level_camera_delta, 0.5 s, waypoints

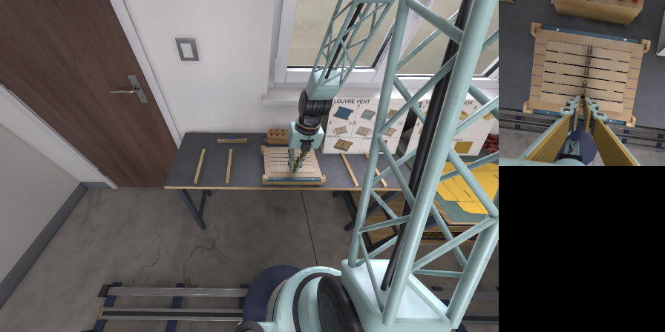R 219 630 517, 1 100 1, 100 -1 -1, 10. Base. Head 0 50. Camera 707, 0 77 64, 100 0 0

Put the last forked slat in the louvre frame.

R500506500500500500490 B500500500
